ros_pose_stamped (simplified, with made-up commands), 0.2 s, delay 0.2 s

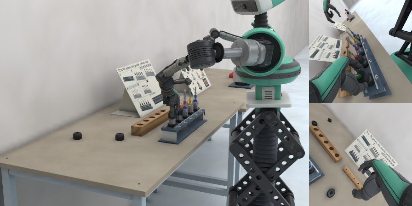R 356 -420 1061, 0 1 -100, 100 9 0, 58, tips 15 10 124, 24 83 125, 6 83 125, -10 40 66, -22 40 59. L 398 72 931, 0 0 -100, 7 100 0, 34, tips 16 -20 124, 25 -69 126, 6 -70 126, -10 -43 56, -22 -42 51. Base. Camera 86 2038 1473, 19 -95 -24, -98 -20 0
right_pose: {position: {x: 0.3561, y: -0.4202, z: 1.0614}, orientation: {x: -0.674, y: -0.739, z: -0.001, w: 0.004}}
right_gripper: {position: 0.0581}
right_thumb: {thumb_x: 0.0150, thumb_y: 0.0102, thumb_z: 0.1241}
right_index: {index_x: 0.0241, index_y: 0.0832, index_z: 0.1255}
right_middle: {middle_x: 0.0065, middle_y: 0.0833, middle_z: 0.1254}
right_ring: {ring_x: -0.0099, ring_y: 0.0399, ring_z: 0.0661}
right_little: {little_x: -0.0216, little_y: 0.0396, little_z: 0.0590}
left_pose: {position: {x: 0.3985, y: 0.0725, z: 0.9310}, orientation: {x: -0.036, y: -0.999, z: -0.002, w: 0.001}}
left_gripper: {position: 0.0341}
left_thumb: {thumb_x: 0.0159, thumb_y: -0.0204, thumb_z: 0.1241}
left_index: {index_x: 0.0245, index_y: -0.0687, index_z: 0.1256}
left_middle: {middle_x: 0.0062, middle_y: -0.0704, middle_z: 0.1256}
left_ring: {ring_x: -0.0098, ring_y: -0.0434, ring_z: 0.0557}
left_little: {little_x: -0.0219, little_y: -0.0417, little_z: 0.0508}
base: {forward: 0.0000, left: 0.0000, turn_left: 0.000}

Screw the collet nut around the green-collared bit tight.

right_pose: {position: {x: 0.3565, y: -0.4207, z: 1.0611}, orientation: {x: -0.674, y: -0.739, z: -0.001, w: 0.004}}
right_gripper: {position: 0.0584}
right_thumb: {thumb_x: 0.0152, thumb_y: 0.0102, thumb_z: 0.1242}
right_index: {index_x: 0.0241, index_y: 0.0828, index_z: 0.1253}
right_middle: {middle_x: 0.0064, middle_y: 0.0834, middle_z: 0.1252}
right_ring: {ring_x: -0.0099, ring_y: 0.0398, ring_z: 0.0662}
right_little: {little_x: -0.0214, little_y: 0.0396, little_z: 0.0587}
left_pose: {position: {x: 0.3999, y: 0.0736, z: 0.9305}, orientation: {x: -0.457, y: -0.890, z: -0.003, w: -0.001}}
left_gripper: {position: 0.0193}
left_thumb: {thumb_x: 0.0160, thumb_y: -0.0456, thumb_z: 0.1178}
left_index: {index_x: 0.0226, index_y: -0.0564, index_z: 0.1223}
left_middle: {middle_x: 0.0058, middle_y: -0.0569, middle_z: 0.1209}
left_ring: {ring_x: -0.0099, ring_y: -0.0428, ring_z: 0.0558}
left_little: {little_x: -0.0212, little_y: -0.0409, little_z: 0.0516}
